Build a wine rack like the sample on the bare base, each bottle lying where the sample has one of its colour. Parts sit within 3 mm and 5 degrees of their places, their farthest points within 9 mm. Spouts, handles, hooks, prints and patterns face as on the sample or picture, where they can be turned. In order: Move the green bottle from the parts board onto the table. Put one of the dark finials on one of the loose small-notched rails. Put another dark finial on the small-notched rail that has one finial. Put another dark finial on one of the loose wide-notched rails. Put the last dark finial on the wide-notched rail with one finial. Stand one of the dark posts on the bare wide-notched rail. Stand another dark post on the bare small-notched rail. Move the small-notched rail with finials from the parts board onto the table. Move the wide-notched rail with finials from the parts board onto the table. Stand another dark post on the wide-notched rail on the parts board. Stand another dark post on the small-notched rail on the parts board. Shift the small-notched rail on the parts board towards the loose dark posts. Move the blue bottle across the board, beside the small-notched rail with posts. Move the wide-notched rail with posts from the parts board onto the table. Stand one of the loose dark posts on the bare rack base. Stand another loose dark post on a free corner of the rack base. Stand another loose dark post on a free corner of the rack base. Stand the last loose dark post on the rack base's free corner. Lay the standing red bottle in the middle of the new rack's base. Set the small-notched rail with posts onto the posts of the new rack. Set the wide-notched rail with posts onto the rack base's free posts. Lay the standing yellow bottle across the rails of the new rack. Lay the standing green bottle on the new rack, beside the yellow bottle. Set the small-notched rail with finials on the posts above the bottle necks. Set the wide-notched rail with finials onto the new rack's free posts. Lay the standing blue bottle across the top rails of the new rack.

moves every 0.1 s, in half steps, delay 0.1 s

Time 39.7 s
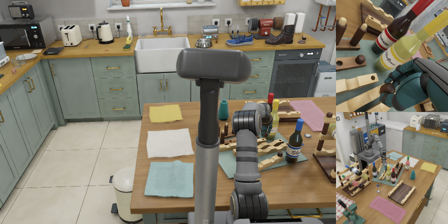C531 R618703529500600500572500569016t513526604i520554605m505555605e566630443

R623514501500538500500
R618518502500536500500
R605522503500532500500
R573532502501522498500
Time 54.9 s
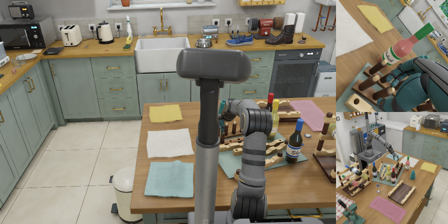C531 R557696534500600499488501599033t513517604i520562605m505562605e568623434

R477530521502506501500
hold
R499510502
hold
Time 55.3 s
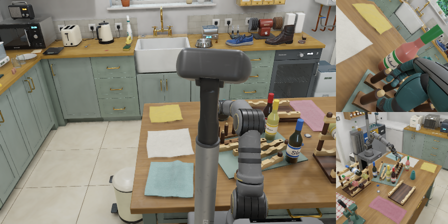C531 R554699536500600500490500600033t513517604i520562605m505562605e566625437

hold
hold
R503516500
R503532500
R503546500
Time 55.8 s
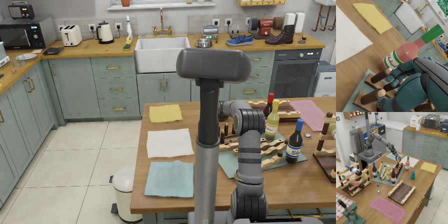C531 R554701536500600500490500600033t513517604i520562605m505562605e566626438

R500550500
R500548500
R500544500
R500530500
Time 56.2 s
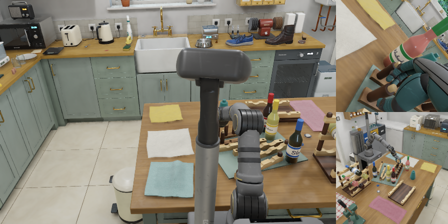C531 R555709536500600500490500600033t513517604i520562605m505562605e566627440

hold
hold
Rt500502500i500498500m500497500
Rt500508500i500492500m500492500
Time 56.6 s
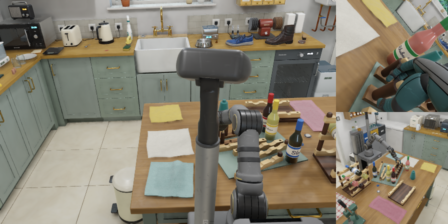C531 R554712536500600500490500600033t513517604i520562605m505562605e566628442

Rt500511500i500489500m500488500
Rt500506500i500494500m500495500
Rt500504499m500498499
Rt500508498i499498499m500497498
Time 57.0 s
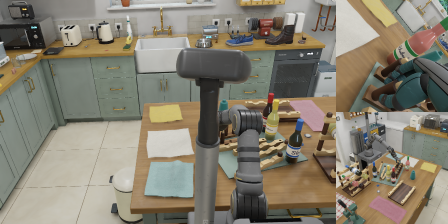C531 R554712536500600500490500600017t513524604i520553605m505554606e566628442

R503494500500502500500t501512496i499495498m500494497
R503474500
R503448500500504500500t500509498m500494498
R510426497500506500500t500508498
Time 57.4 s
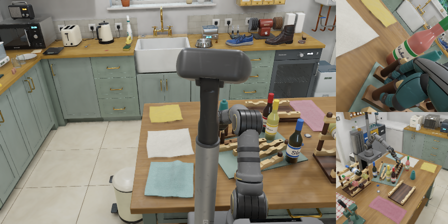C531 R555711536500600500491500600014t513526604i520553605m505554605e566628441

R520416490500510500500
R543418479500514500500
R567430470500518500500
R590454459498522499500
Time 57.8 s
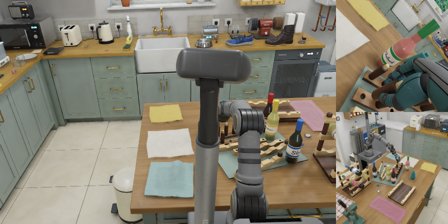C531 R559696534500600500498500600015t513526604i520552605m506553605e566622433

R606480451498524499500
R617498449500526500500
R623508451500528500500
R627512462500528500500
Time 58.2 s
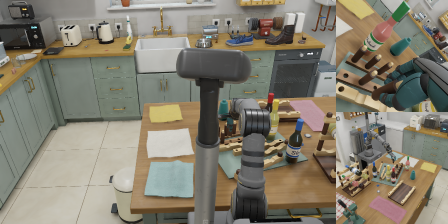C531 R575692527500600500510500599015t513526604i520552605m506553605e568619427

R631514474498528499500
R632514490498528499500
R632514505498528499500
R629512523500528500500
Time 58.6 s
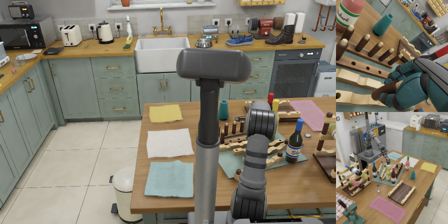C531 R600695522500600500529500596015t513526604i520552605m506553605e573620428

R628512535500526500500
R626512545500524500500t500511497m499494498
R623514553501524498500t500513496i499495499m499493498
R617514554501524498500t501514495i499494498m499492497
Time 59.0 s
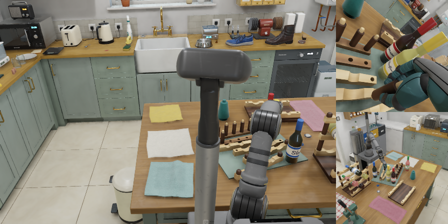C531 R623697529500600499544501590014t513526604i520552605m505553605e581629439

R607518551501522498500m500492497
R576530536t501514496i499493498
R542540521501508498500m500491497
R514532508
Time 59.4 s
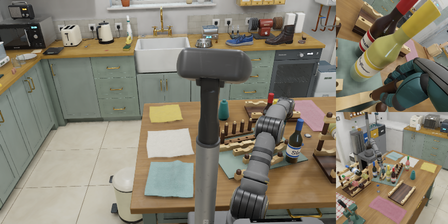C531 R639701537500600499554501584014t513526604i520552605m505553605e588642448

R503516502t500512496i499495498m500493497
Ri499495499
hold
hold
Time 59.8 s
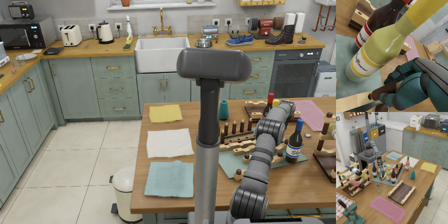C531 R640704538500600500555500584014t513526604i520552605m505553605e588643448

R499502502501500498500
R497506500
R497506500501500498500t500509498i499496499m500494498
R499504502
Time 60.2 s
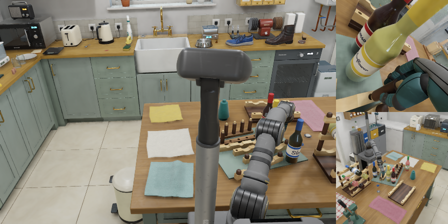C531 R640705538501600500555499584014t513526604i520552605m505553605e588642448

R499506502
R500510500t500510497
R500510500
hold
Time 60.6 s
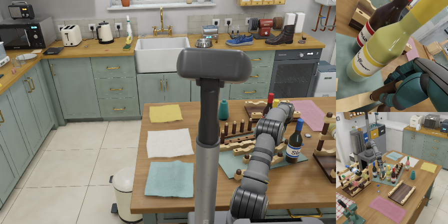C531 R640706538501600500555499584014t513526604i520552605m506553605e588643448

hold
hold
R500510500t501514496i499494498m499492497
R500518500t502523491i499490496m499488494
R500524500t503528488i498487495m499485493
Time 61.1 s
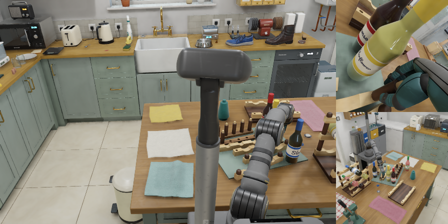C531 R640707538501600501555499584014t513526604i520552605m505553605e588643449

R500526500502500501500t503528487
R500530500i498487495m499485493
R500530500
R500528500499500502500
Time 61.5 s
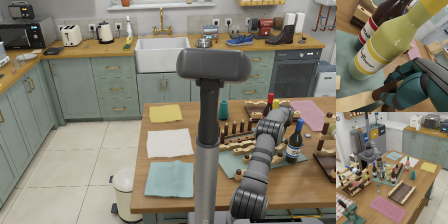C531 R640710538501600502555498584012t513528604i521551605m503552605e588643449

hold
hold
Rt502520492i497491497m502487495
Rt500507498i499497499m501496499
R502518501t500499500i500501500m500501500
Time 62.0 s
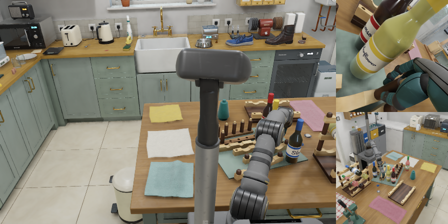C531 R640711538501600502555498584011t513528603i522551605m503553605e589644449

Rt500499500i500501500m499501500
Rt500499500i500502500m499502500
Rt500499500i500502500m499502500
Rt500495500i500506500m500506500
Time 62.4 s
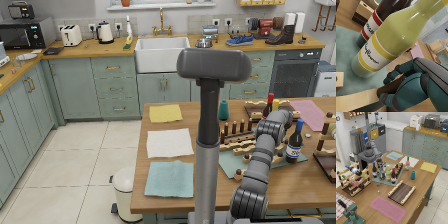C531 R640713538501600501555499584016t513525604i522553605m502554605e589644449

Rt500492500i499507500m502506500
Rt500494500m503504500
hold
R500494500i499501501m502500500
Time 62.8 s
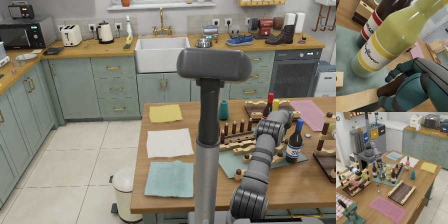C531 R640713538501600501555499584029t513519604i521560605m504560605e589644449

R500472500
R500444500500498500500t500500501i499500500
R497418498
R494402495500496500500t500499501i500501500m500501500
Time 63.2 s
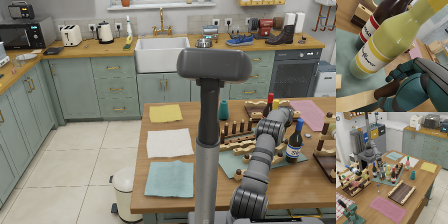C531 R640709538501600501554499584030t513518604i520561606m505560605e589643449

R478396486500492500500t500499500
R459400475499488502500
R435414460499482502500
R416430453500478500500
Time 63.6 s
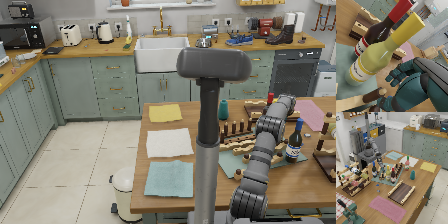C531 R637692536501600501551499586031t512517605i520561606m505561605e586636444

R396452456500474500500
R384468469497472500500
R376488493497472500500
R377504516497474500500
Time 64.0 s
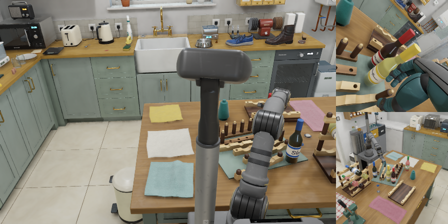C531 R620682528501600502538498593032t512517605i520561606m505561605e579624432

R376516533499476502500
R379522543499476502500
R380526546499476502500
R380526548500476500500
